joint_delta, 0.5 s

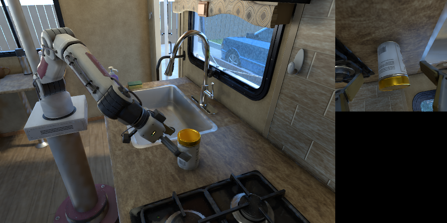R joints 65 49 67 -130 -55 87, 484 -580 268, 69 1 -72, -1 100 0, 138. Camera 272 -1088 713, 28 82 -49, 94 -33 -2

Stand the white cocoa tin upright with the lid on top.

R546434526479443504504
